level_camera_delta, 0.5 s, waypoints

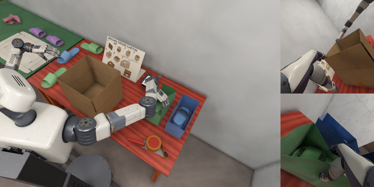R 205 1092 712, 0 100 0, 84 0 -54, 67, tips 15 4 125, 21 87 125, 4 85 125, -13 86 122, -28 89 109. L -610 837 904, 57 82 -1, -82 57 2, 96, tips 15 12 123, 21 -105 125, 4 -107 126, -12 -106 122, -28 -104 102. Base. Camera 1200, 3 81 59, 100 -3 0

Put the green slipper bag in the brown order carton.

R500500500500500500436t503544491i499469495m500478496r500482500l500481500 L500500500t500499500i500499500m500500499r500501500l500500500 B500500500
